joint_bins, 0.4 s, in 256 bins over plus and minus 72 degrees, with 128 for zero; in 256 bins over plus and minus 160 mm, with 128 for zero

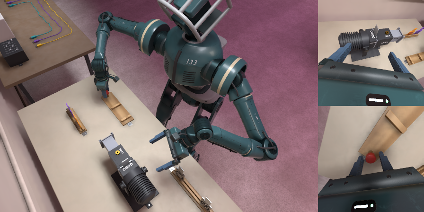R joints 25 86 -42 128 -104 79 -86, 314 -358 43, 1 0 -100, 79 61 1, 46. L joints 37 55 -26 130 -119 67 18, 479 171 221, 66 -48 -58, -59 -81 0, 109. Torso joints 380. Base. Camera 751 418 1008, -46 -39 -79, -65 76 0

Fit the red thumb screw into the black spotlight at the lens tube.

128 128 128 128 128 128 128 18 128 128 128 128 128 128 128 254 128 128 128 128
